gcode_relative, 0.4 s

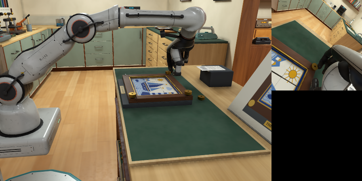R 734 108 48, 1 0 -100, 0 100 0, 19, tips 24 40 154, 23 99 158, 8 62 106, -14 57 94, -31 56 85. Base. Camera 426 -856 346, 12 93 -36, 99 -13 1

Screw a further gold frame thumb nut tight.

G91 G1 X-19.5 Y25.0 Z2.9 A0.0 B0.0 C0.0 S15.5
M100 (index) 0.4 -1.2 -0.2
M100 (base) 0.4 -0.5 -0.1
